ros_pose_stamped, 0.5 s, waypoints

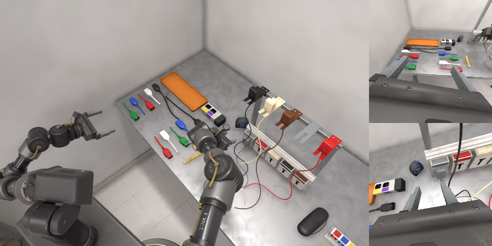R 728 -2 153, 74 -17 -65, -22 -97 0, 50. L 403 471 268, 91 -16 -38, -25 -95 -19, 110. Camera 128 -306 1191, 42 41 -81, 62 -78 -7
right_pose: {position: {x: 0.7280, y: -0.0018, z: 0.1534}, orientation: {x: 0.902, y: -0.101, z: 0.417, w: 0.049}}
right_gripper: {position: 0.0499}
left_pose: {position: {x: 0.4032, y: 0.4710, z: 0.2683}, orientation: {x: -0.815, y: 0.158, z: -0.558, w: 0.009}}
left_gripper: {position: 0.1100}

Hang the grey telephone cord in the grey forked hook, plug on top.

right_pose: {position: {x: 0.7699, y: -0.0390, z: 0.1112}, orientation: {x: 0.901, y: -0.100, z: 0.420, w: 0.047}}
left_pose: {position: {x: 0.4034, y: 0.4698, z: 0.2685}, orientation: {x: -0.814, y: 0.159, z: -0.558, w: 0.009}}
